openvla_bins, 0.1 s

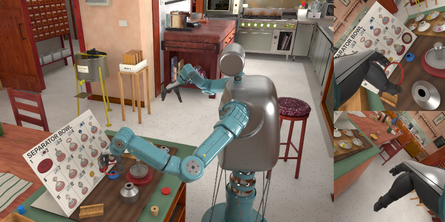R 32 -72 1724, 1 90 44, -96 -11 26, 96, tips 15 -12 123, 21 106 124, 4 106 125. L -236 249 1178, 1 90 43, 79 25 -56, 76, tips 15 -1 124, 21 -92 125, 4 -93 125. Base. Camera 1697, -1 -90 -44

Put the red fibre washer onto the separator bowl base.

128 128 128 128 128 128 255 128 128 128 128 128 128 128 128 128 139 122 140 128 141 134 164 128 128 128 128 128 128 128 128 128 128 128 128
